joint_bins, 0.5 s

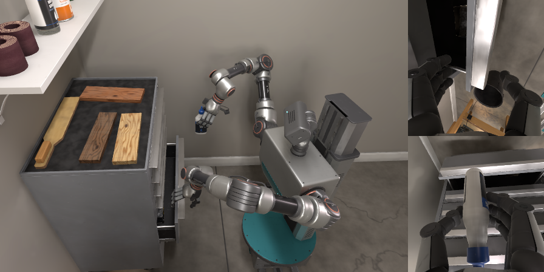R joints 29 126 -3 128 -67 70 134, 379 -398 830, 49 -10 -87, 21 98 0, 36, tips 0 -27 145, 23 25 146, 0 26 146, -23 24 146. L joints 120 -4 -126 88 -81 49 -104, 558 -79 590, 41 -8 -91, -89 19 -42, 84, tips 0 52 145, 23 -50 147, 0 -50 147, -23 -50 147. Torso joints 298. Base. Camera 702 728 1770, -21 -71 -67, -96 27 2

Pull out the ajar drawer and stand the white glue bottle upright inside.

118 122 118 138 108 113 140 42 128 128 128 128 128 128 128 128 128 128 128 128 96 124 127 115 97 127 138 171 128 128 128 128 128 128 128 128 128 128 128 128 128 128 128 128
